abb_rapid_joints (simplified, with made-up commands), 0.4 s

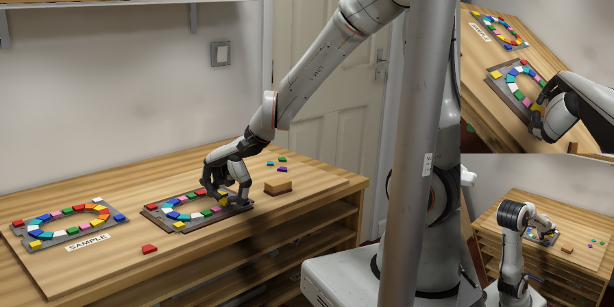R joints -23 2 135 45 9 -57, 493 227 29, 0 0 -100, 85 53 0, 8, tips 24 46 154, 25 86 156, 9 64 89, -15 61 79, -31 60 72. Torso joints 447. Base. Camera -536 608 550, 88 -34 -33, -36 -93 -1
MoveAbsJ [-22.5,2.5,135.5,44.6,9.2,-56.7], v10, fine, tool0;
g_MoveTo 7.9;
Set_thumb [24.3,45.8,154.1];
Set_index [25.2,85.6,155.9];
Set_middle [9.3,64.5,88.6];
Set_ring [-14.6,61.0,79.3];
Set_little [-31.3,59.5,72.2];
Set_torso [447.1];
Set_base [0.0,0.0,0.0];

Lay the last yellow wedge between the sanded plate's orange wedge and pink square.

MoveAbsJ [-23.1,3.4,135.8,48.1,7.4,-58.1], v40, fine, tool0;
g_MoveTo 0.0;
Set_thumb [24.8,52.0,151.8];
Set_index [26.3,79.7,153.3];
Set_middle [9.3,64.5,88.5];
Set_ring [-14.5,60.8,79.3];
Set_little [-30.4,59.0,72.6];
Set_base [-0.2,0.0,0.0];
